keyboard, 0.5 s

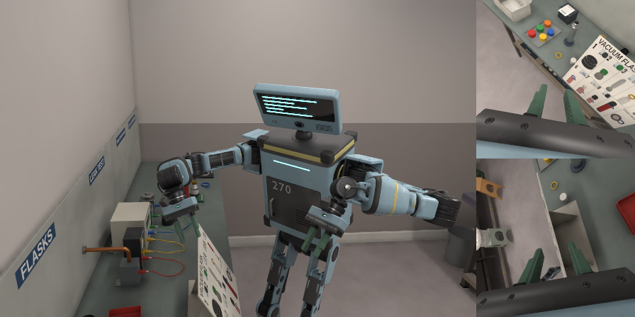R -144 647 1078, 36 84 -40, -92 38 -3, 45. L 227 602 940, -48 77 -42, -64 1 76, 31. Base. Camera 1776, 1 32 95, 100 -2 0

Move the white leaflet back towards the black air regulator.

R> d4 f32 s14 i1 q4 l7
